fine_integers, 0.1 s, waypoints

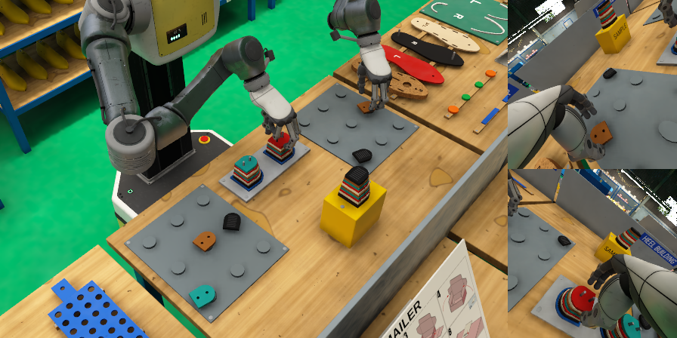R 542 -72 880, 0 0 -100, 100 -2 0, 51, tips 13 17 134, 26 84 135, 7 83 136, -11 46 62. L 604 237 853, 0 0 -100, -92 39 0, 58, tips 13 -14 134, 26 -87 136, 7 -88 136, -11 -43 71. Base. Camera 1171 -839 1837, -46 49 -74, 73 68 0
54178,-7244,87991,22416,22000,-4,5082,1299,1653,13407,2606,8365,13544,727,8345,13561,-1065,4598,6154,60354,23682,85260,17271,-26203,-36,5760,1251,-1368,13420,2609,-8684,13550,736,-8812,13573,-1084,-4314,7081,0,0,0

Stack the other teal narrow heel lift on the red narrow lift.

55119,-9641,90515,22261,22144,13,5926,1243,1327,13409,2605,8902,13544,725,8848,13557,-1065,4498,6754,60342,23719,85260,17421,-26119,-29,5834,1235,-1368,13421,2608,-8703,13552,734,-8822,13572,-1085,-4307,7014,-2,17,0
